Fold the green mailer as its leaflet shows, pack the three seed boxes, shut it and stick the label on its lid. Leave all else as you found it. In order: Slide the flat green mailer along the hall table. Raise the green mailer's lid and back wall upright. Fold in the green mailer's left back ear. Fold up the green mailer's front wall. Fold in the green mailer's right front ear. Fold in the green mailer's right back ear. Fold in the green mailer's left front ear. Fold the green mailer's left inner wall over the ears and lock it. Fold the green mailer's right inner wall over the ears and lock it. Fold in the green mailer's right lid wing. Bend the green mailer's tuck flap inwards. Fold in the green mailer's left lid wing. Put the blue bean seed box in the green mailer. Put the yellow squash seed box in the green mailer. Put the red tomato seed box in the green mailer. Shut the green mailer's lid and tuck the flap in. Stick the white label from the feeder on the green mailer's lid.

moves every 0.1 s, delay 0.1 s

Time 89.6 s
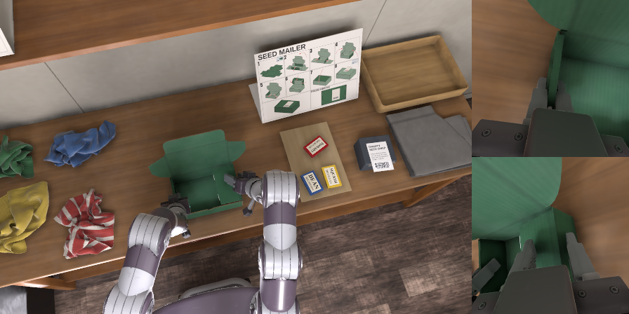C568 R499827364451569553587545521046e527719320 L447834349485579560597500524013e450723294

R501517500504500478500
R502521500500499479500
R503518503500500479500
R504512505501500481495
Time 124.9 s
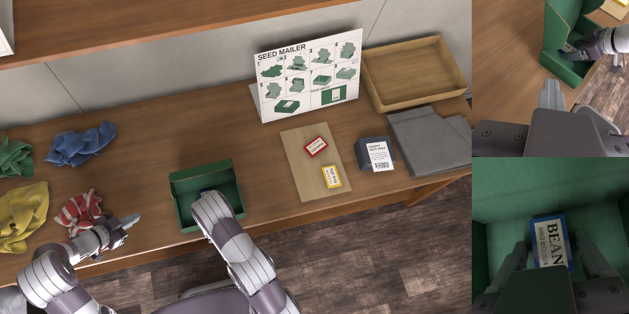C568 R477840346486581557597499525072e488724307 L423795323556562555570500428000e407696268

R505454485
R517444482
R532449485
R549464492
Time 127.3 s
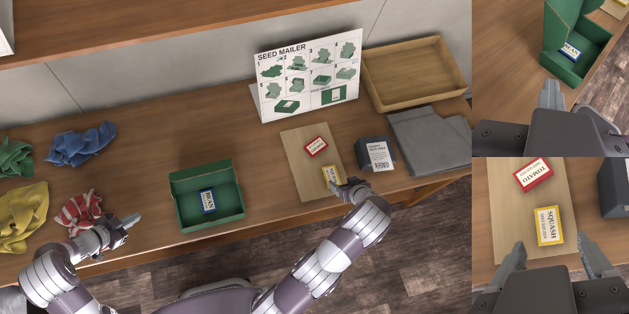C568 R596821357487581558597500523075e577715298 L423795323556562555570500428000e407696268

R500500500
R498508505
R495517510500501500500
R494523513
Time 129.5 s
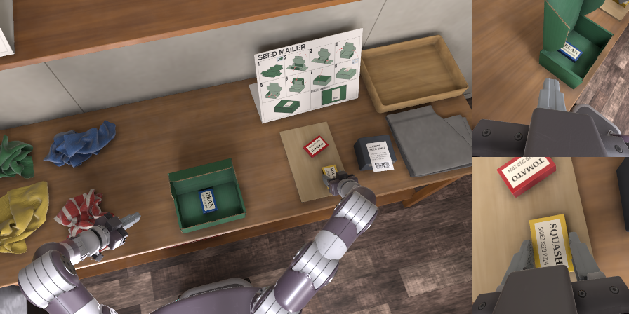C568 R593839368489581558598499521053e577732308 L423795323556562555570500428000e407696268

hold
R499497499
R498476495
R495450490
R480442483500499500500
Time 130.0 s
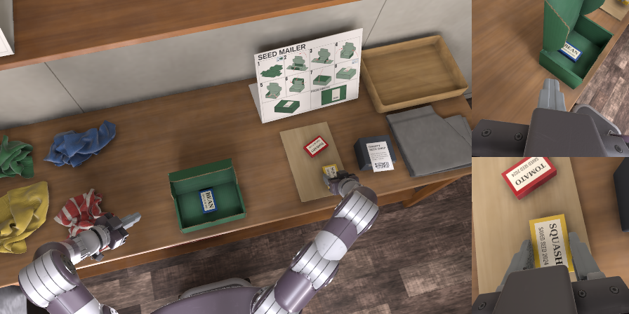C568 R593833367489581558598499520053e576729307 L424795323556562555570500428000e407696268

R463451479
R447469479
R437486479500498501500
R432495478
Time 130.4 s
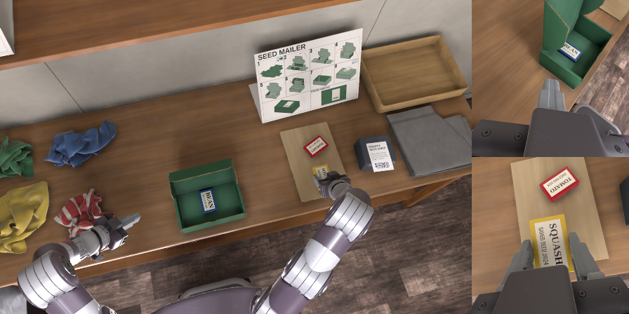C568 R580816360489581558598499521053e566708300 L423795323556562555570500428000e407696268

R431497478500498501500
R431497477499498501500e462486501
R431496477e460489502
R431497477500498501500e457491501
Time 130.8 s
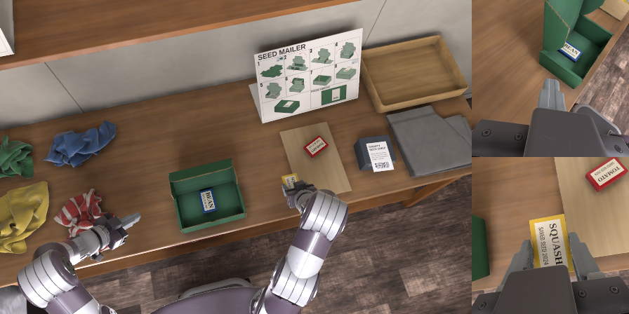C568 R548814350488581557597499522053e550701300 L423795323556562555570500428000e407696268

R431497478e453494500
R430497479500498501500
R430497481
R429500488500498501500
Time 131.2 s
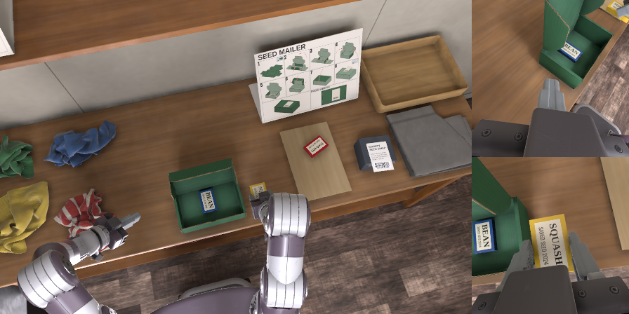C568 R520813342487581557597499523053e530697299 L423795323556562555570500428000e407696268

R429502495
R429507500
R431512504
R444528509500499502500
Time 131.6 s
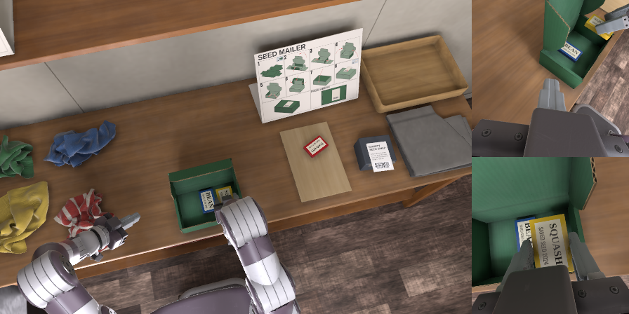C568 R491815341487581557597498524053e506699297 L423795323556562555570500428000e407696268

R462545514
R481543512
R493528506
R499518501
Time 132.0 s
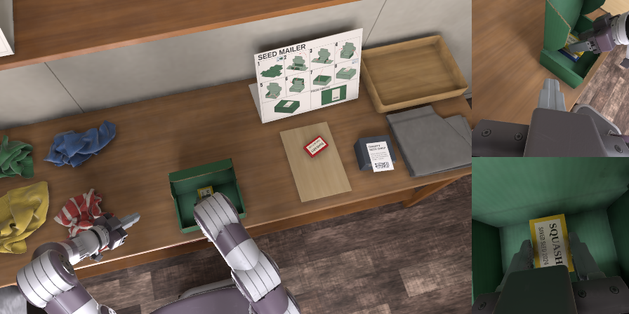C568 R477831346486581557597499525053e491714303 L423795323556562555570500428000e407696268

R501516499
R501511499
hold
hold
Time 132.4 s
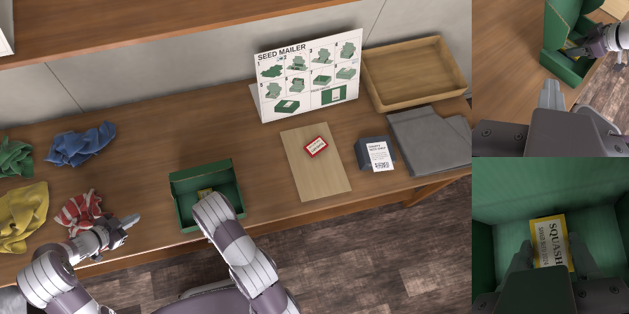C568 R477836346486581557597499525053e489721306 L423795323556562555570500428000e407696268

R501499500500500500500
hold
hold
hold
R501500499500500500519
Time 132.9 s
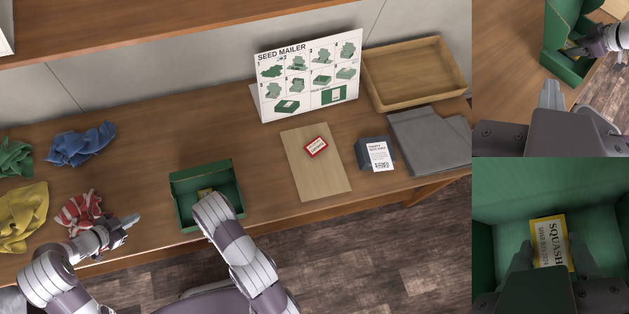C568 R477836346486581557597499525053e489721306 L423795323556562555570500428000e407696268

hold
hold
R500499500
R501493498
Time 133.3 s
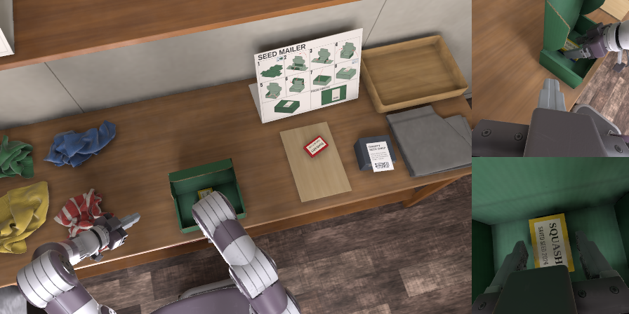C568 R477837346486581557597499525072e489721306 L423795323556562555570500428000e407696268

R504471489
R511451482
R530451483
R549462489
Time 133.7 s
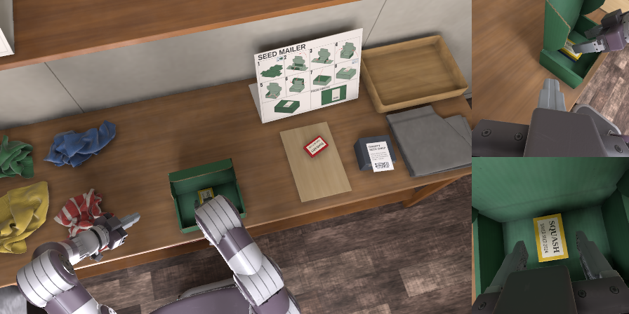C568 R480823341486581557597499525072e492710300 L423795323556562555570500428000e407696268

R562476497
R568486504500502500500
R569493514500508499500
R567495523500515499500
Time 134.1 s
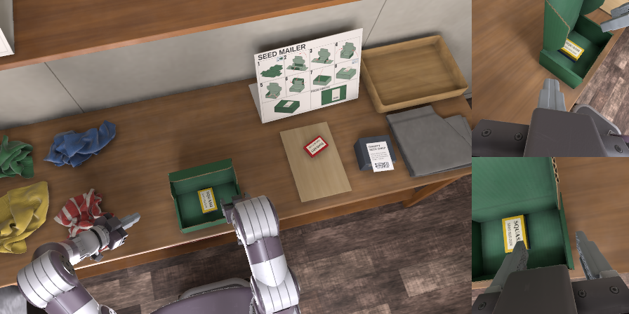C568 R505814341486581557597500524072e513699297 L423795323556562555570500428000e406696268

R562498535500523499500
R557500543500528499500
R555501547500531500500
R555501547500532500503
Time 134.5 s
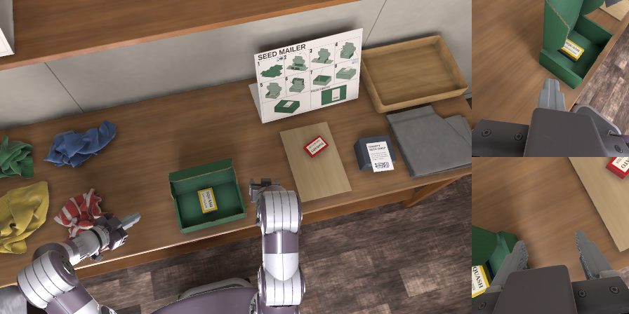C568 R530813357506581559600500491072e526700302 L423795323556562555570500428000e406696268

R555501546501531499500
R554501545501531499500
R552501543501530500500
R549502541501528500500
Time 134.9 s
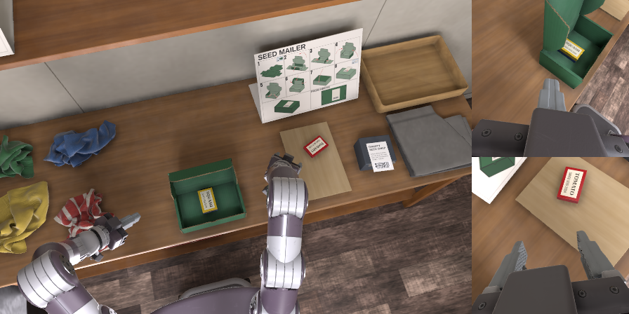C568 R553814376531581550586500448075e531706311 L423795323556562555570500428000e407696268

R545509538501526500500
R540517534501523500500
R525514521500515500500
hold
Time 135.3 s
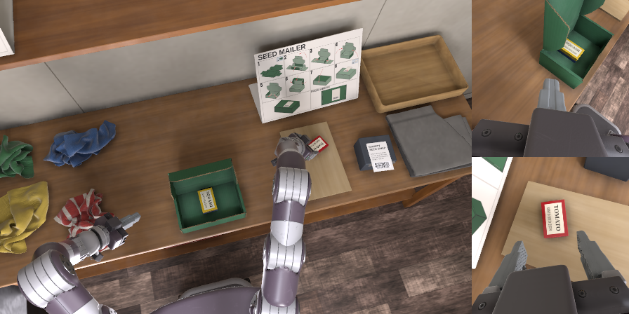C568 R570820392546581536562500422075e536720322 L423795323556562555570500428000e407696268

R501499500501501499500
hold
hold
R507510503
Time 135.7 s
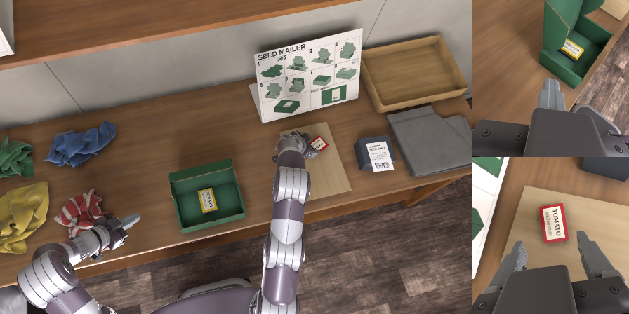C568 R571820392547581536561500420075e537723324 L423795323556562555570500428000e407696268

R513521505
R516526505
R515525505501501500500
R514521506
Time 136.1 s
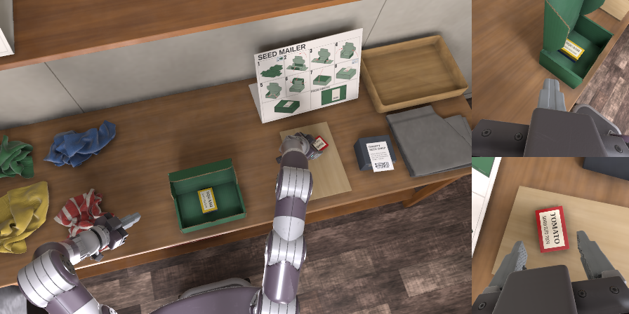C568 R576828394547581535560500420075e539731326 L423795323556562555570500428000e407696268

R511517506
R510515507
R509514506
R506508504
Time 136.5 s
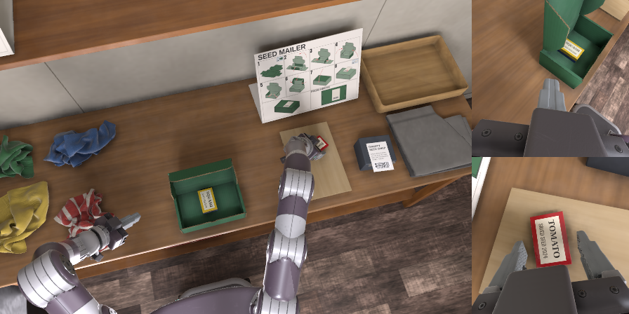C568 R581837398547581535560500420075e542740328 L423795323556562555570500428000e407696268

R502502501
hold
hold
hold
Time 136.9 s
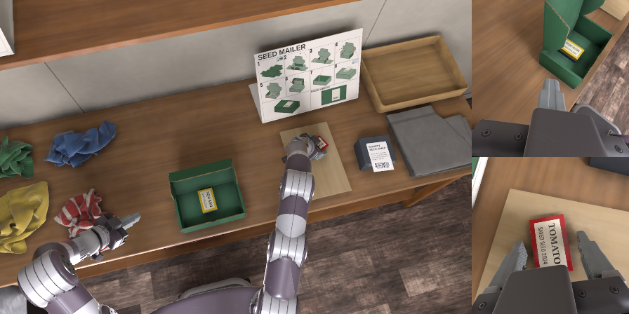C568 R582839398547581535560500420075e543744329 L423795323556562555570500428000e407696268

R500499499500500500474
hold
hold
hold
hold
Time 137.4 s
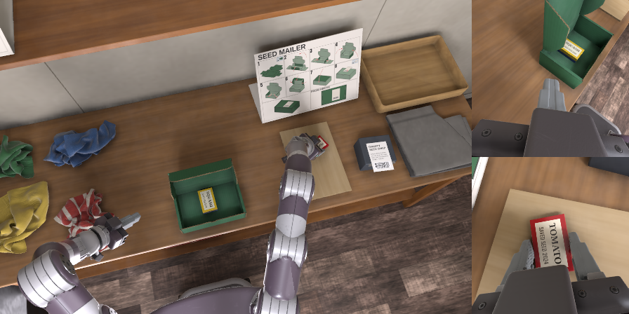C568 R582839398547581535560500420054e543744329 L423795323556562555570500428000e407696268

R500499498500500500495
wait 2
R499499499
R499494498500499500500
R497471494500494500500
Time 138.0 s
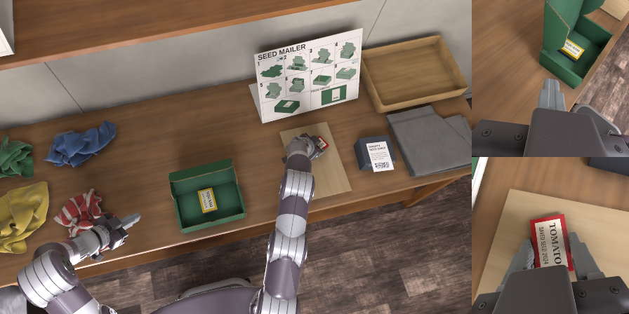C568 R582839398548581535560500420053e543744329 L423795323556562555570500428000e407696268

R494447487500489500500
R482443476500485500500
R469454467499481499500
R459474462499479499500
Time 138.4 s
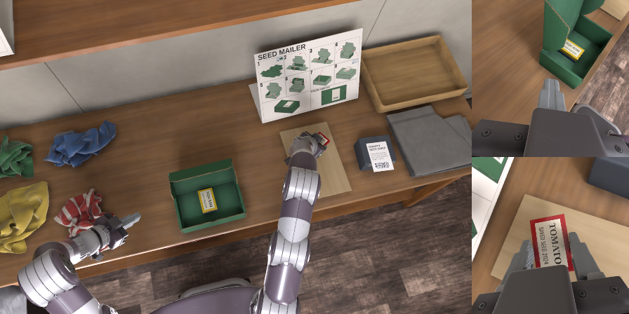C568 R579822394542580543571501429053e543724323 L423795323556562555570500428000e407696268

R453490459498479500500
R449499456498478501500
R446499454498477501500
R444498453499476501500
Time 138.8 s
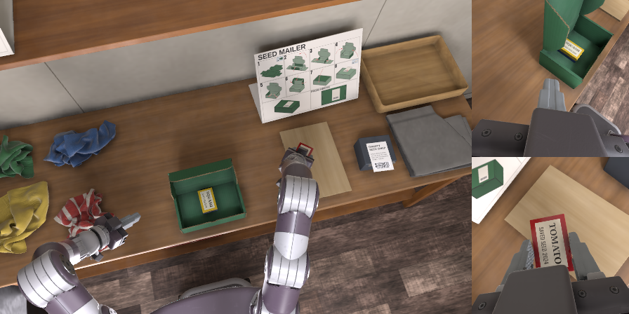C568 R560814378528580553589499455053e537709311 L423795323556562555570500428000e406696268

R443498453499475501500e483487469 Le500500501
R443498454499475501500
R443498454499475500500
R442497455499476500500
